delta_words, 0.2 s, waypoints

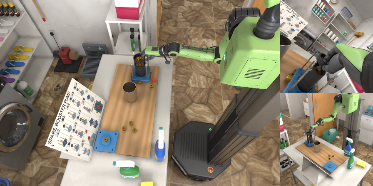R -29 957 885, -44 88 20, -86 -47 20, 3, tips 15 38 124, 23 56 125, 6 55 125, -10 43 55. Base. Camera 1169, -6 84 54, 100 7 0

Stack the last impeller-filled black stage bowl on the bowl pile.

R right 1 down 7 away 1 tipleft 1 close 3t500510497i499496498m499494497r500500501 B500500500
